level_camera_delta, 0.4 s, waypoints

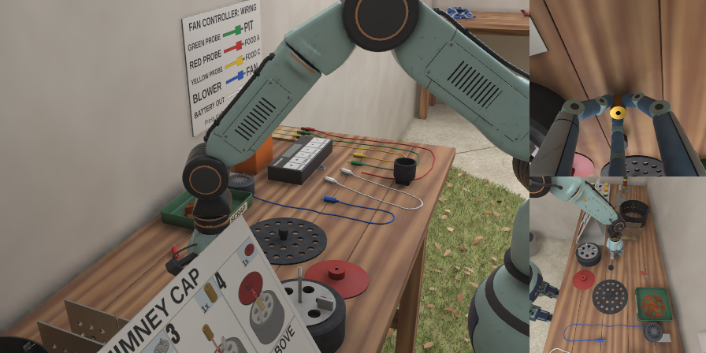R -104 596 768, 0 100 0, -35 0 94, 15, tips 0 -15 146, 14 8 146, -14 8 147. Base. Camera 618, -2 42 91, 100 4 0

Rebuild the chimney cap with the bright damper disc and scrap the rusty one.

R507476502500490500485t500510495i487493493m513492492
